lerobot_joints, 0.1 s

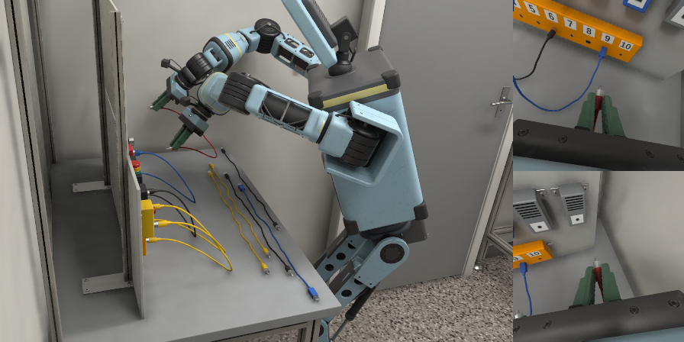R joints 139 26 -119 90 -110 54 -125, 677 -146 243, 70 1 -71, 25 -94 23, 12. L joints 129 -7 -116 76 -104 85 -63, 585 -15 161, 55 35 -75, 54 -84 0, 12. Torso joints 447. Base. Camera 253 1518 848, 4 -90 -44, -99 -7 7
{"right_j1.pos": 138.7, "right_j2.pos": 26.1, "right_j3.pos": -119.5, "right_j4.pos": 90.1, "right_j5.pos": -109.8, "right_j6.pos": 53.8, "right_j7.pos": -125.1, "right_grip.pos": 11, "left_j1.pos": 129.2, "left_j2.pos": -7.0, "left_j3.pos": -115.7, "left_j4.pos": 76.4, "left_j5.pos": -104.1, "left_j6.pos": 84.6, "left_j7.pos": -62.8, "left_grip.pos": 11, "t1.pos": 446.8, "forward.pos": 0.0, "left.pos": 0.0, "turn_left.pos": 0.0}

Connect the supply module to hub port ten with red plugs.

{"right_j1.pos": 136.0, "right_j2.pos": 23.6, "right_j3.pos": -118.4, "right_j4.pos": 83.0, "right_j5.pos": -106.6, "right_j6.pos": 49.6, "right_j7.pos": -135.0, "right_grip.pos": 0, "left_j1.pos": 125.0, "left_j2.pos": -7.1, "left_j3.pos": -117.9, "left_j4.pos": 69.3, "left_j5.pos": -108.3, "left_j6.pos": 76.9, "left_j7.pos": -71.0, "left_grip.pos": 0, "t1.pos": 446.8, "forward.pos": -0.1, "left.pos": 0.0, "turn_left.pos": 0.0}
